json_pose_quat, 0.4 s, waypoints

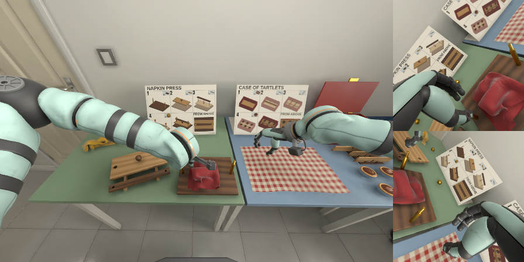R 469 -248 201, 0 0 -100, 86 50 0, 32, tips 12 17 104, 20 62 106, 5 62 105. L 430 14 181, -1 0 -100, -99 14 1, 27, tips 13 -20 104, 20 -59 105, 5 -59 105. Base. Head 0 34. Camera 148 -1 575, 75 0 -66, 0 -100 0
{"right": {"position": [0.469, -0.248, 0.201], "rotation": [0.001, 0.498, 0.867, -0.001], "gripper": 0.032, "thumb": [0.012, 0.017, 0.104], "index": [0.020, 0.062, 0.106], "middle": [0.005, 0.062, 0.105]}, "left": {"position": [0.430, 0.014, 0.181], "rotation": [0.002, 0.656, -0.755, -0.003], "gripper": 0.027, "thumb": [0.013, -0.020, 0.104], "index": [0.020, -0.059, 0.105], "middle": [0.005, -0.059, 0.105]}, "base": [0.000, 0.000, 0.000], "head": [0.001, 0.599]}

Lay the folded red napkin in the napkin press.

{"right": {"position": [0.470, -0.249, 0.201], "thumb": [0.013, 0.017, 0.104]}, "left": {"position": [0.430, 0.001, 0.105], "rotation": [0.002, 0.675, -0.738, 0.001], "gripper": 0.024, "thumb": [0.013, -0.021, 0.104], "index": [0.020, -0.058, 0.105], "middle": [0.005, -0.058, 0.105]}, "head": [0.001, 0.596]}
